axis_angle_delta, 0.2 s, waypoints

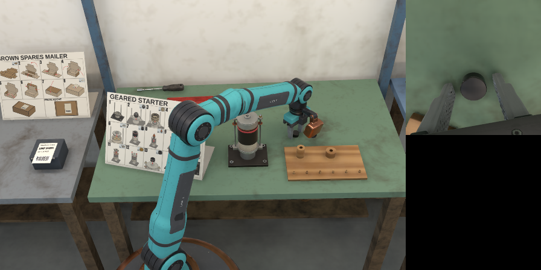R 319 -680 16, 0 0 -100, 33 -94 0, 50. Base. Camera -961 81 1391, 71 -20 -68, -33 -94 -7

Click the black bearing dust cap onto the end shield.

position: 0.0 0.0 0.0; rotation: 0.72 0.69 0.00 0.1; gripper: 1.0
base: 0.0 0.0 0.0
